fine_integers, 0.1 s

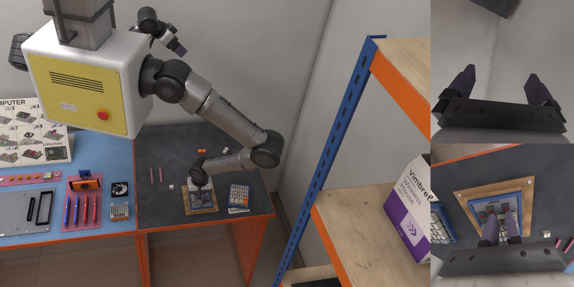R 102 -319 45, 0 0 -100, -40 92 0, 17. L 456 -118 517, 42 -53 -74, 78 62 -1, 94. Base. Camera -838 -524 1298, 71 12 -70, 23 -97 7
10246,-31854,4495,6419,-30744,8,1668,45587,-11782,51683,10569,22034,-4218,9400,0,0,0

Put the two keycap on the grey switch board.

10238,-31861,4487,6409,-30742,15,3036,45592,-11776,51682,10569,22035,-4218,9400,-5,20,0
